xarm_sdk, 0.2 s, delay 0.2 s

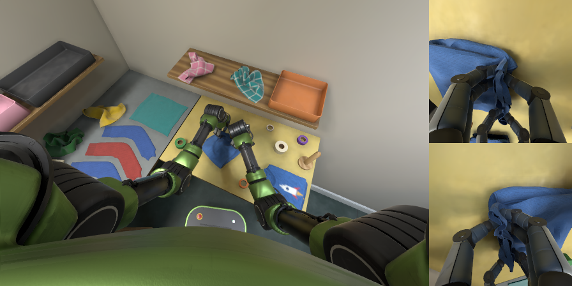R 534 -63 36, -4 12 -99, -80 59 10, 0, tips 0 -7 142, 12 6 144, -12 5 144. L 588 31 38, -14 1 -99, 79 -61 -12, 1, tips 0 8 141, 12 -11 144, -12 -9 144. Base. Camera 97 8 876, 45 6 -89, 13 -99 0
right.set_servo_cartesian([533.5, -63.2, 36.1, 174.1, 4.1, -127.1])
right.set_gripper_position(0)
right.move_thumb(0.0, -6.6, 141.9)
right.move_index(11.5, 6.3, 143.9)
right.move_middle(-11.5, 5.4, 143.6)
left.set_servo_cartesian([588.2, 30.7, 37.9, -173.3, 4.1, 52.7])
left.set_gripper_position(10)
left.move_thumb(0.0, 8.5, 141.4)
left.move_index(11.5, -10.7, 144.4)
left.move_middle(-11.5, -9.5, 144.3)
base.move(0.0, 0.0, 0.0)

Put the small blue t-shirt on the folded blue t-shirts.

right.set_servo_cartesian([531.6, -61.4, 45.9, 174.9, 4.0, -127.0])
right.move_thumb(0.0, 8.2, 133.9)
right.move_index(11.5, -5.2, 139.5)
right.move_middle(-11.5, -4.1, 139.2)
left.set_servo_cartesian([585.9, 32.3, 47.2, -174.1, 4.2, 52.7])
left.set_gripper_position(0)
left.move_thumb(0.0, -5.2, 134.7)
left.move_index(11.5, 1.9, 139.2)
left.move_middle(-11.5, 1.8, 139.8)
base.move(0.0, -0.3, 0.0)
